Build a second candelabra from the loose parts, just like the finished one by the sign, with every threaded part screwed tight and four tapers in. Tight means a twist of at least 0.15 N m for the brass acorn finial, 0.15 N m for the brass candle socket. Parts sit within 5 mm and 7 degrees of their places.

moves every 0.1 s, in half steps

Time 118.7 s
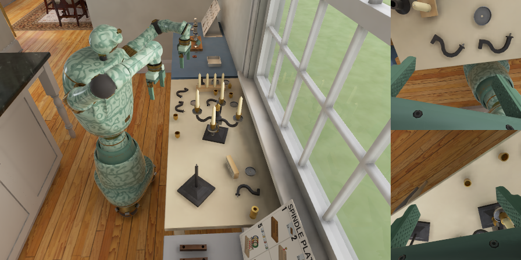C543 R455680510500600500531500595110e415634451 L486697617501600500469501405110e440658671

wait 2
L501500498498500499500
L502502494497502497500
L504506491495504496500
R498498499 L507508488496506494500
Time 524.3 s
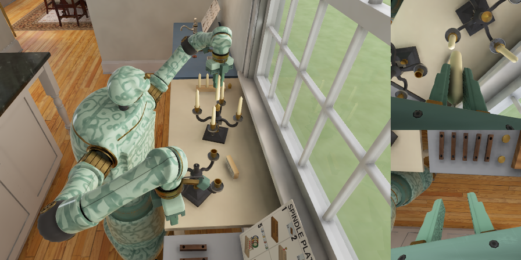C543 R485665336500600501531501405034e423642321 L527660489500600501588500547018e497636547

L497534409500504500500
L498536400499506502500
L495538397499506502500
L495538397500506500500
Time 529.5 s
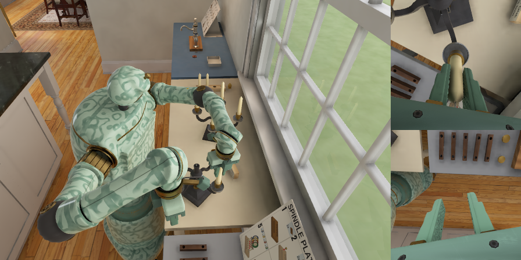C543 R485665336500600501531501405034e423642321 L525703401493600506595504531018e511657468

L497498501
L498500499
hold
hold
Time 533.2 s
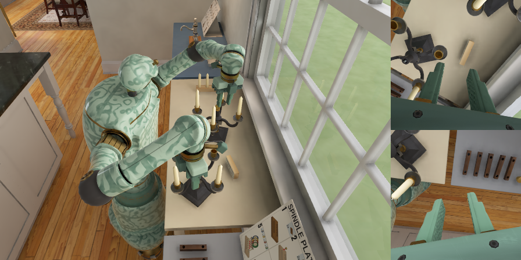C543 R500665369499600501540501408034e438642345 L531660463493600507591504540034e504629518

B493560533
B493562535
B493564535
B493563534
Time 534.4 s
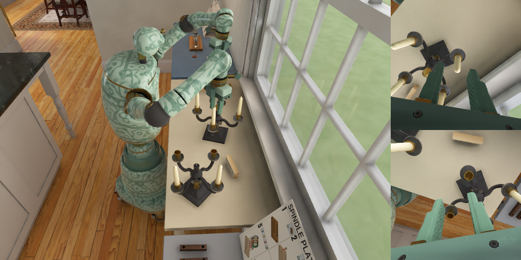C543 R523665455499600500560501420034e469642419 L531660553491600504579505561034e492629603

hold
hold
hold
hold
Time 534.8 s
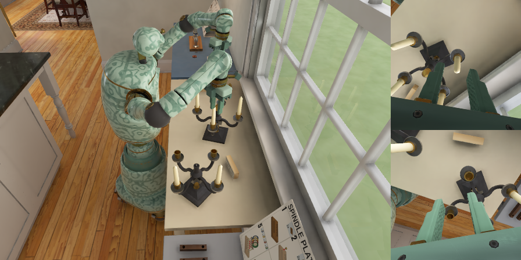C543 R523665454499600501561501420034e469642420 L531660553491600504579504561034e491629603

hold
hold
L500500500
L502508511
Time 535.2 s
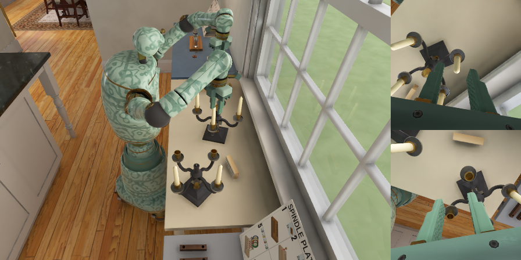C543 R523665454499600501561501420034e469642420 L531661553491600504579504561034e491629603

L506520524500504500500
L513540544499512497500
L519556561500522496512
L524566576498536493500
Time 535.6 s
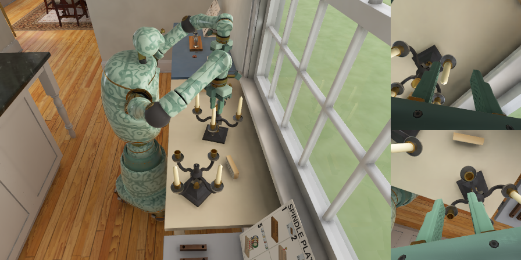C543 R523665454499600501561501420034e469642420 L534670563494600505586503551046e493634614

L527570581498550493500
L527572581501558492500
L527574581502560490500
L527572579502560490500
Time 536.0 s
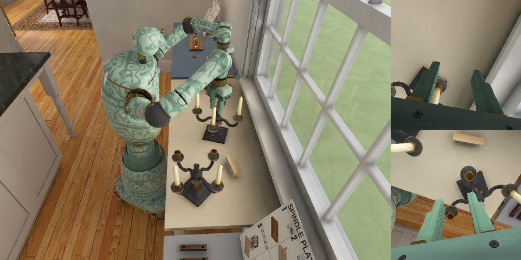C543 R523665454499600501561501420034e469642420 L541686581503600505599496510046e493642631

L528572582504562491500
L528572582506562490500
L527574581508562490500
L527572581510560491500
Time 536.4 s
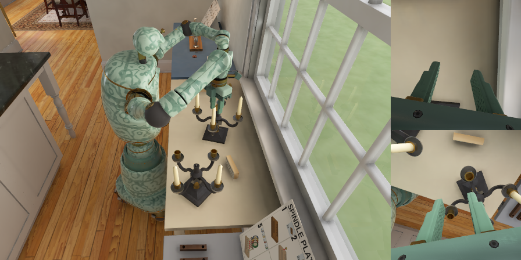C543 R523665454499600501561501420034e469642420 L547702598513599506593490464046e489651645

L528572582510560491500
L528572582513560490500
L527572581514562491500
L527572581514560491500
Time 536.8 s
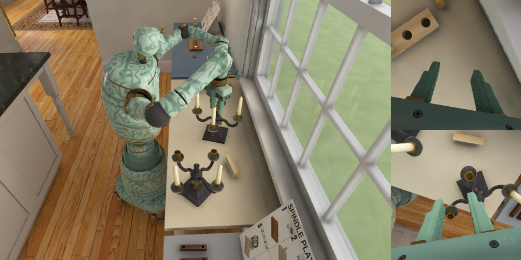C543 R523665454499600501561501420034e469642420 L554718615522597507567490426046e484660655

L528572582516560491500
L528572582516556491500
L527572581516552491500
L524568576514540492500
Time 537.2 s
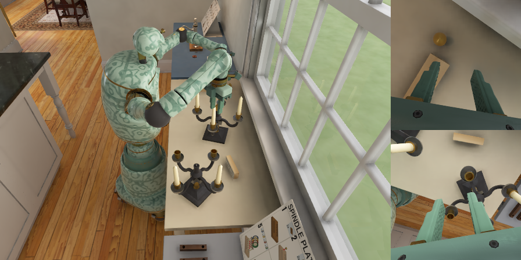C543 R523665454499600501561501420034e469642420 L560733632531595507532497405046e480668661

L523560569510528495500
L517544551506516496500
L509526531
L505510515
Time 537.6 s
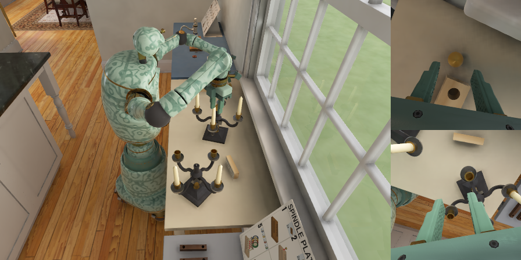C543 R523665454499600501561501420034e469642420 L563742642533594507522500402046e478674663

hold
hold
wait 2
L501508498
L504520500
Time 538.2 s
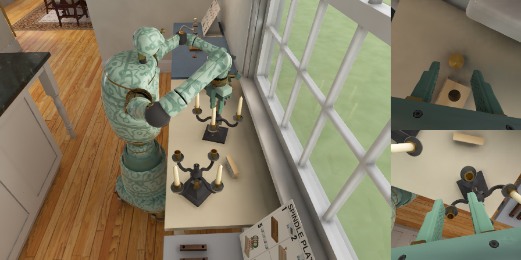C543 R523665454499600501561501420034e469642420 L563743642533594507523500403046e479674663

L509536499502500501500
L513546501
L513548501
L512542502
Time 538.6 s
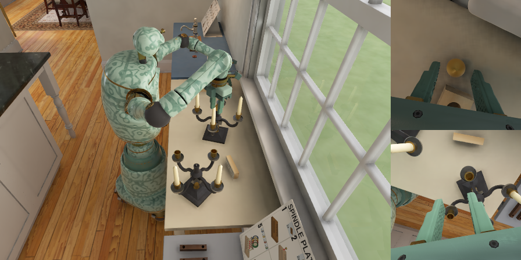C543 R523665454499600501561501420034e469642420 L566752642533594508523501403046e482678660

L509528504
L506514502
hold
L500500500
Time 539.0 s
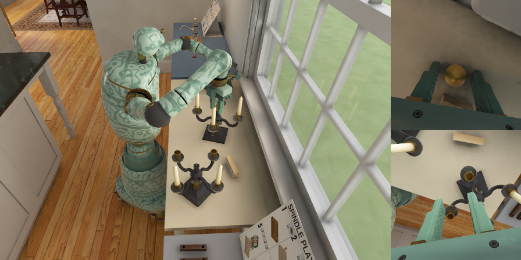C543 R523665454499600501561501420034e469642420 L568756642533594508523500403046e484681659

hold
hold
L498500499500500500460
L498500499500500500460
L498498499500500500465
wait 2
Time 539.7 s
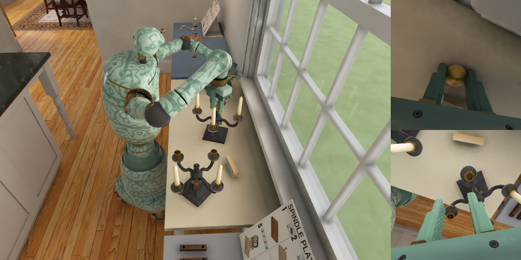C543 R523665454499600501561501420034e469642420 L567756642533594508523500403027e484681659

L499490502
L499478502
L497460507
L492446516
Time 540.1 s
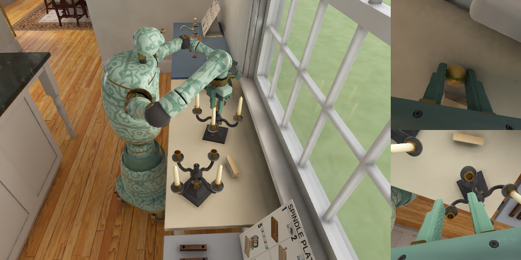C543 R523665454499600501561501420034e469642420 L567752643533594508523501403027e483679660

L483436534497494501500
L477432549494488504500
L470430561492478505500
L466428566489470506500
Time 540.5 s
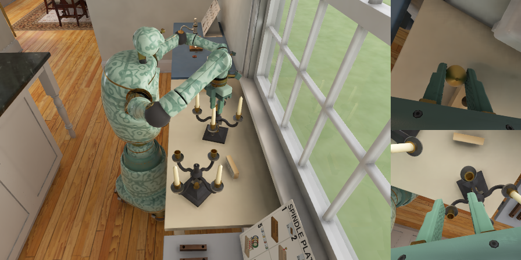C543 R523665454499600501561501420034e469642420 L563738652530595507531498405027e476673665

L462426565488466508500
L457424561487464510500
L454422553489464511500
L448420544489462511500
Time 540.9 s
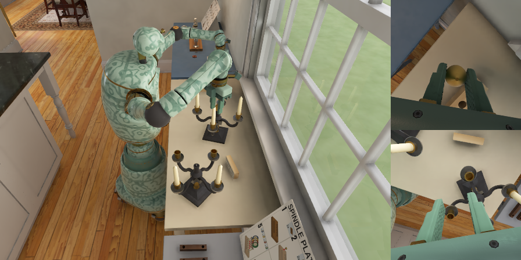C543 R523665454499600501561501420034e469642420 L554722665523597506554492416027e469667668

L445416532489462511500
L439414519489462511500
L436416505491462512500
L435418492493462512500
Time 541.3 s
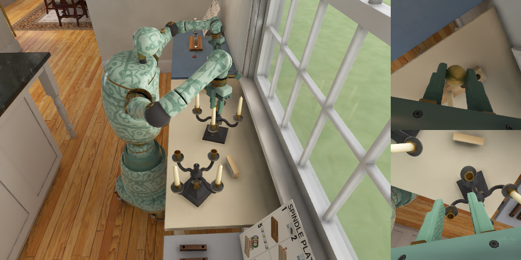C543 R523665454499600501561501420034e469642420 L542705670515599504575491435027e462662671

L433420478492462514500
L432422470492462514500
L431424463495464513500
L433428457496466511500
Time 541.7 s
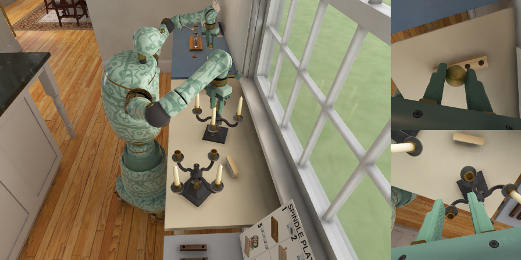C543 R523665454499600501561501420034e469642420 L528688665505600502591496458027e456656672

L437434456496472509500
L445442459499480508500
L460458470500488506500
L476472480
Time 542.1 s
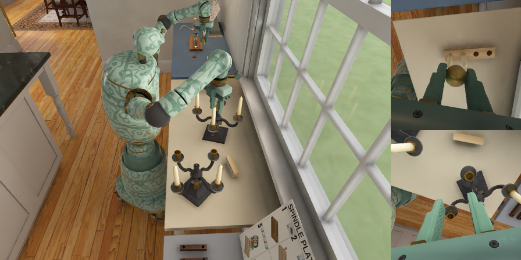C543 R523665454499600501561501420034e469642420 L516677657501600501596500473027e451651671

L488486491
hold
hold
hold
B500496500
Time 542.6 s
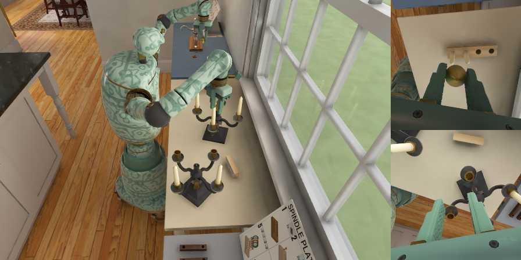C543 R523665454499600501561501420034e469642420 L515675656500600501596501473027e451650671

B500488500
B500478501
B501469501
B501461500
